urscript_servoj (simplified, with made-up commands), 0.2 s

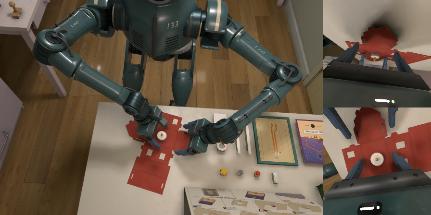R joints 113 14 -120 101 -68 36 -4, 438 67 22, 9 46 -89, 98 -19 1, 83. L joints 86 54 -88 100 118 -69 -62, 449 149 32, -11 -58 -81, 98 -19 1, 100. Torso joints 248. Base. Camera 820 92 944, -48 -4 -88, -12 99 3
right: servoj([1.9759, 0.2432, -2.1007, 1.7601, -1.1923, 0.6228, -0.0761])
right: rq_move(62)
left: servoj([1.4962, 0.9468, -1.5433, 1.7423, 2.0608, -1.2052, -1.0759])
left: rq_move(23)
set_torso([0.248])
set_base([0.000, 0.000, 0.0000])

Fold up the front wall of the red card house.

right: rq_move(34)
set_base([0.000, 0.000, 0.0001])
